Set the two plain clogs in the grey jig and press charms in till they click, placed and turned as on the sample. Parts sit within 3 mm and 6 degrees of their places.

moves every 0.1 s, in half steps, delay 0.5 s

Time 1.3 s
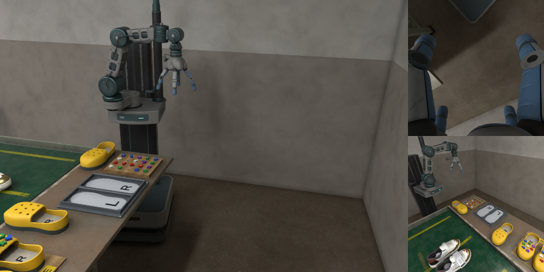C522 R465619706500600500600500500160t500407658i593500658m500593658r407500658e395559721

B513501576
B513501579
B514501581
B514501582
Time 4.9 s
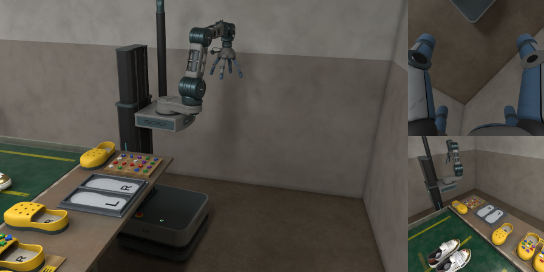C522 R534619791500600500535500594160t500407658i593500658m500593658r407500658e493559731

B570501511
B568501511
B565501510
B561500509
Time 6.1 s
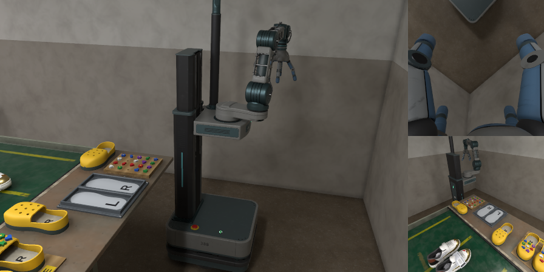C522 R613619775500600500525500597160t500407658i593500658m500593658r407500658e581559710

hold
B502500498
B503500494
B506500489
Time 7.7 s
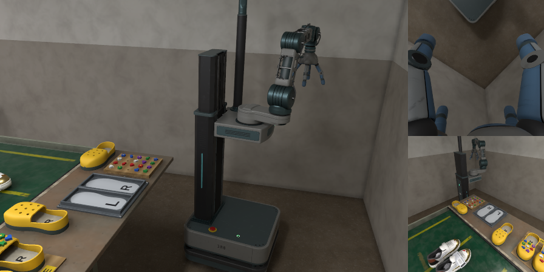C522 R646619754500600500538500592160t500407658i593500658m500593658r407500658e604559696

B536498439
B538497436
B540497433
R499500497 B542497431
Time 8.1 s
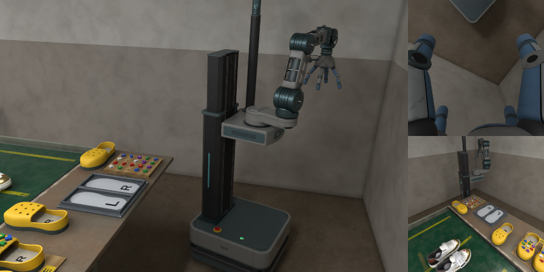C522 R665619730500600500554500584160t500407658i593500658m500593658r407500658e615559678

B543497429
B544497426
B545496424
B547496422
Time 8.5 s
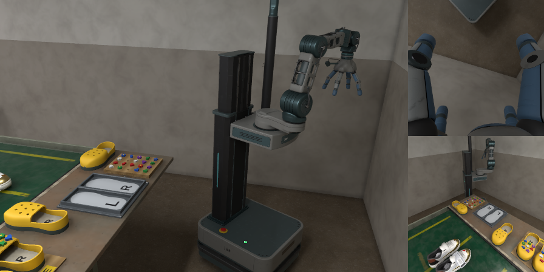C522 R679619704500600500567500574160t500407658i593500658m500593658r407500658e621559664

B548496422
B548496421
R500498500 B549496419
B550496417
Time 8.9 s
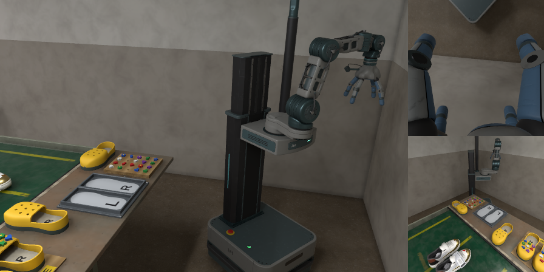C522 R691619665500600500582500558160t500407658i593500658m500593658r407500658e625559640

B550495416
R498500499 B551495415
B551495417
B551495418
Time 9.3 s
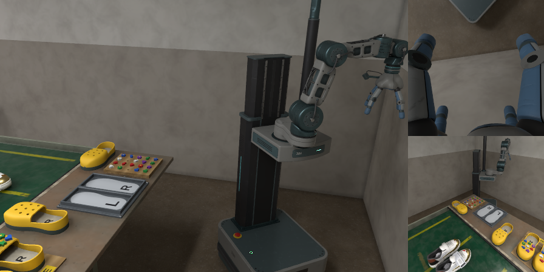C522 R694619621500600500593500536160t500407658i593500658m500593658r407500658e624559613

B551495416
B551495417
B550495417
B550495417
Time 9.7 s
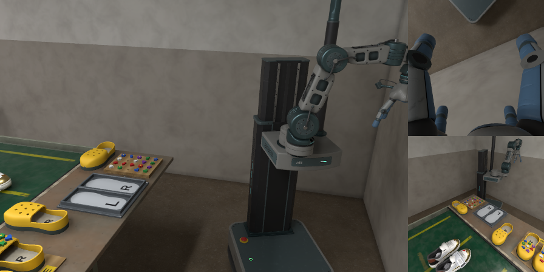C522 R685619574500600500600500510160t500407658i593500658m500593658r407500658e615559585

B550495418
B549495420
B548495422
B547496424
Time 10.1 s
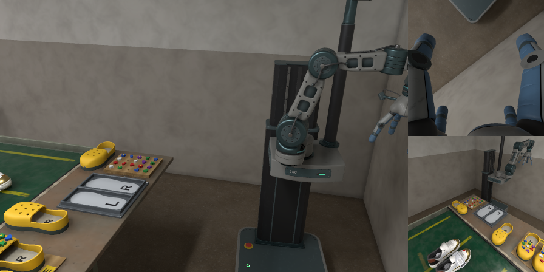C522 R665619531500600500599500483160t500407658i593500658m500593658r407500658e600559560

B546496427
B545496428
B544496430
B543497433
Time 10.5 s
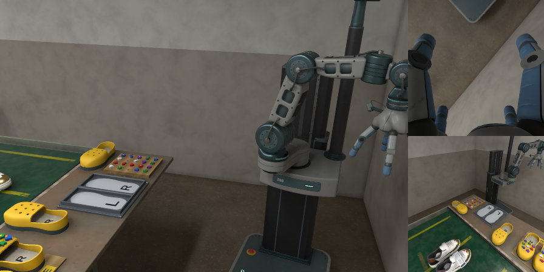C522 R633619496500600500591500458160t500407658i593500658m500593658r407500658e579559541

B541497436
B539497438
B538497441
R502500501 B536498445
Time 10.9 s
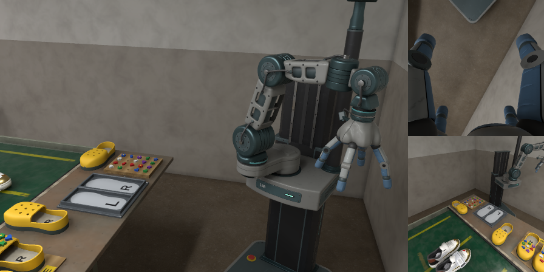C522 R597619472500600500578500437160t500407658i593500658m500593658r407500658e555559528

B534498448
B533498450
B531498453
B528499458
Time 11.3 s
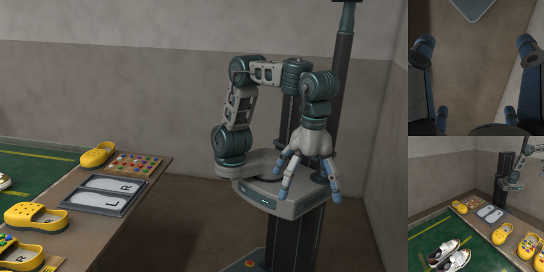C522 R561619458500600500563500422160t500407658i593500658m500593658r407500658e531559522

B526499462
B524499465
B522499467
B519499471
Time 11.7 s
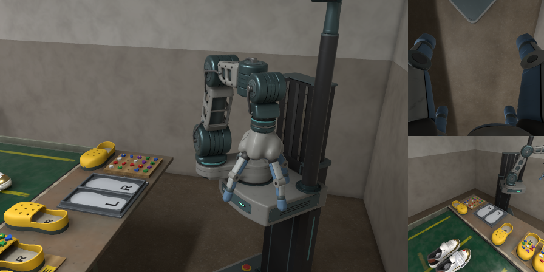C522 R530619453500600500548500412160t500407658i593500658m500593658r407500658e511559521

B517499475
B515500478
B512500481
B510500484
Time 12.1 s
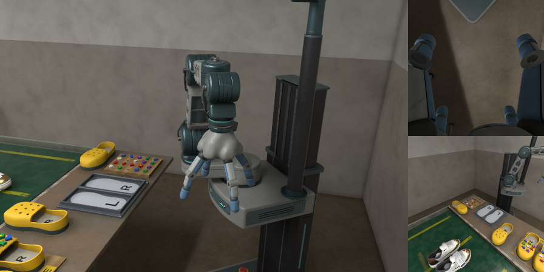C522 R506619452500600500536500407160t500407658i593500658m500593658r407500658e496559523

R504498500 B508500487
B505500491
B502500494
hold
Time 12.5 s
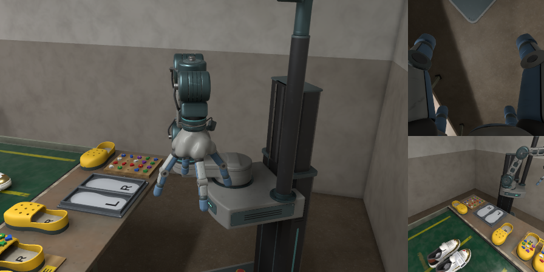C522 R491619453500600500529500404160t500407658i593500658m500593658r407500658e486559525

hold
hold
hold
hold
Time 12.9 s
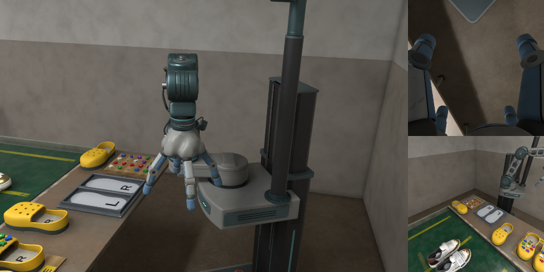C522 R486619454500600500526500403160t500407658i593500658m500593658r407500658e482559526

hold
hold
Ri503500499r497500499
Ri511500495r489500495
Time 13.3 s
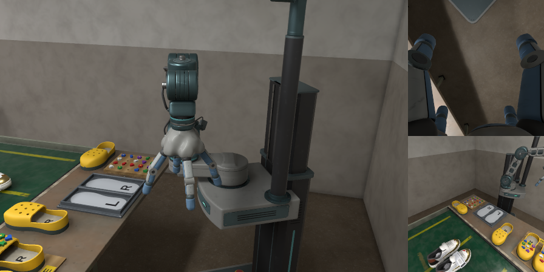C522 R485619454500600500525500403160t500407658i593500658m500593658r407500658e482559526

Ri518500490r482500490
Ri523500486r477500486
Ri515500490r485500490
Ri514500490r486500490
Ri509500492r491500492
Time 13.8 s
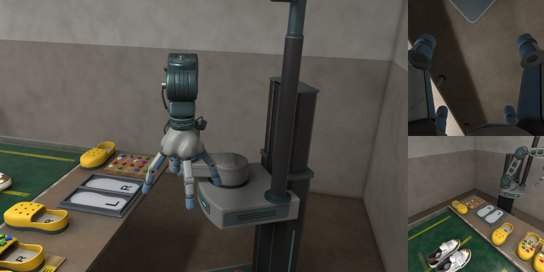C522 R485619454500600500525500403160t500407658i594500657m500593658r406500657e482559526

hold
hold
R476502508500502500500
R438504522500504500500
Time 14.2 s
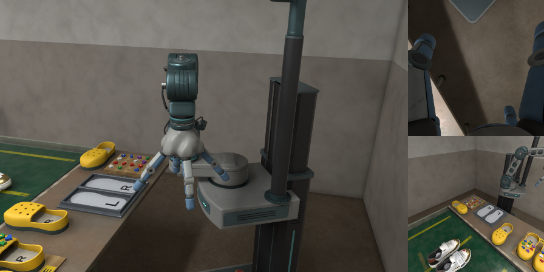C522 R485619454500600500525500403160t500407658i616500645m500593658r384500645e482559526

R403506532500506500500
R384508539500508500500
R379508541500512500500
R377508542499512502500
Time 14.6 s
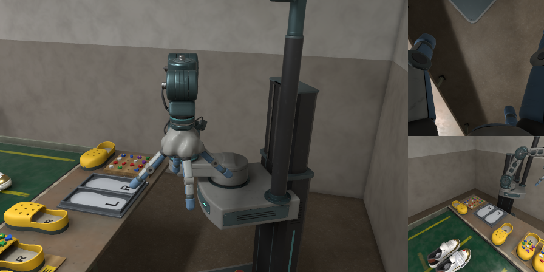C522 R485619454500600500525500403160t500407658i624500638m500593658r376500638e482559526

R376508541499512502500
R377508539500514500500
R377510539500514500500
R377510539501514503500
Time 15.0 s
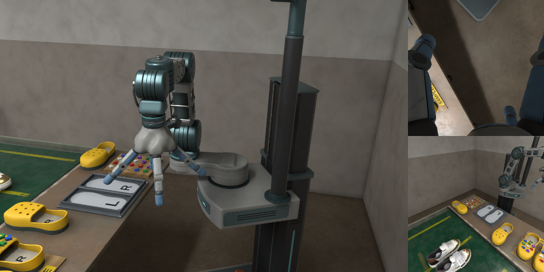C522 R461621462500600500519500402160t500407658i624500638m500593658r376500638e477559533

R379508541501514503500
R379508541499514502500
R376510541499514502500
R377510539499514502500
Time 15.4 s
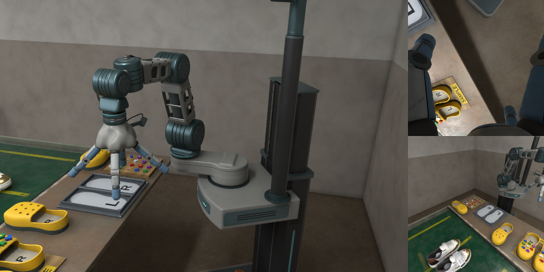C522 R438622470501600500511500401160t500407658i624500638m500593658r376500638e472560534

R381510537500512500500
R382508536500510500500e424552477
R397506531499508502500e428556482
R419506526499506502500
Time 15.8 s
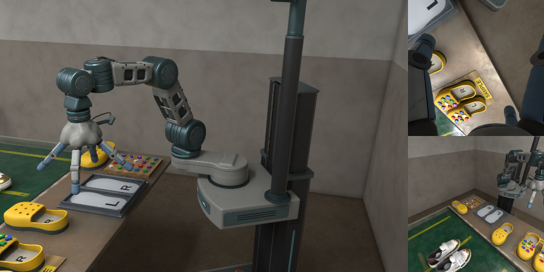C522 R408624480500600500500500400160t500407658i624500638m500593658r376500638e459565532

R449504517
R479502503
hold
hold
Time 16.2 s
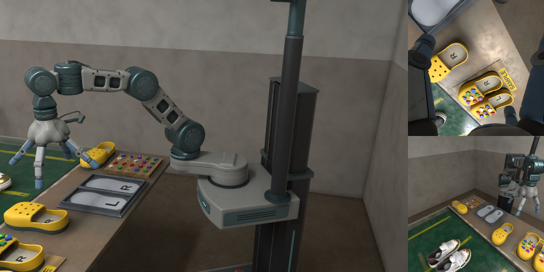C522 R386626487501600500493500400160t500407658i624500638m500593658r376500638e447571528

R500500500
hold
hold
R501500498
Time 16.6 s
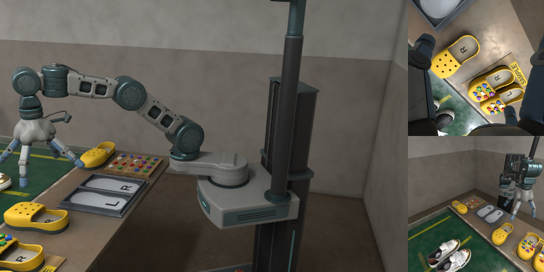C522 R377627490500600500491500400160t500407658i624500638m500593658r376500638e438578525

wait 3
R501526465
R502554427
R504574398
R501574398
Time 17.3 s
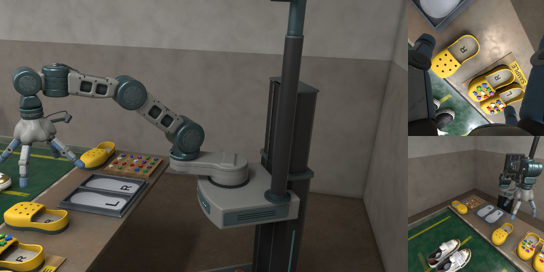C522 R378627490500600500491500400160t500407658i624500638m500593658r376500638e438578526

R501562417
R501548436
R501526465
hold
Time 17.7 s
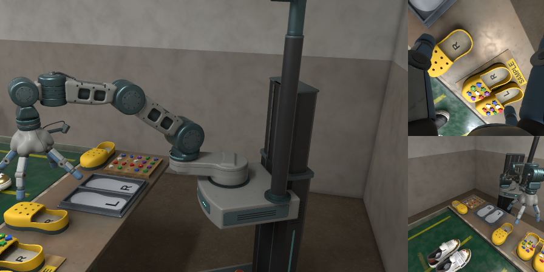C522 R378634480500600500491500400160t500407658i624500638m500593658r376500638e437580521

hold
hold
hold
hold
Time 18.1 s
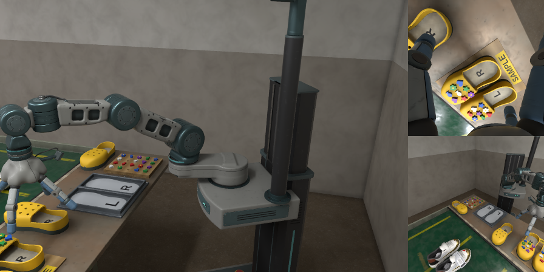C522 R378646464500600500491500400160t500407658i624500638m500593658r376500638e435588508

hold
R499498502
hold
hold
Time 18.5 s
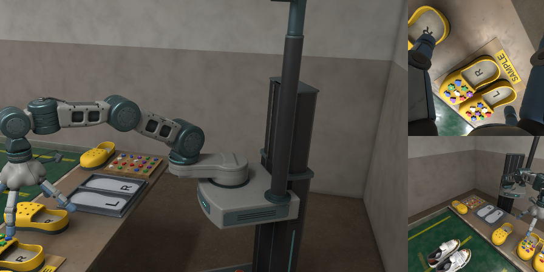C522 R378647463500600500491500400160t500407658i624500638m500593658r376500638e435589507

hold
R485506531500502500500t500512500m500488500e498488518
R470514564500506500500e492482538
R455520595500510500500t500511500m500489500
R447522608500510500500t500510499m500490499
R443524613500512500500t500511500m500489500
R446526613500512500500t500511500m500489500
